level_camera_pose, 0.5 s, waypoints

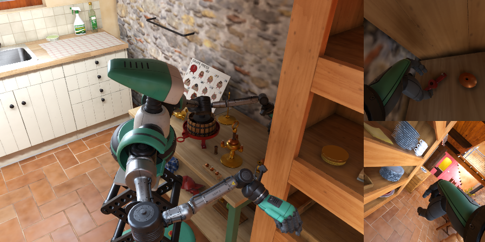R 338 829 633, 33 91 -25, 73 -42 -54, 18, tips 15 24 124, 15 70 126, 6 43 74, -10 40 66, -21 39 60. L 525 1015 1418, -1 100 0, -93 -1 37, 52, tips 15 -13 125, 24 -80 125, 6 -81 126, -10 -40 66, -21 -39 60. Base. Camera 1889, 0 55 84, 100 1 0
R584707408533591475573458446018t500500500i500500500m500500500r500500500l500500500 L631754604499600500407499537052t500500500i500500500m500500500r500500500l500500500 B500500500

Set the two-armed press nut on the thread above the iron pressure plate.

Ri500499500m500500499l499500500 L639766609499600500403499523052
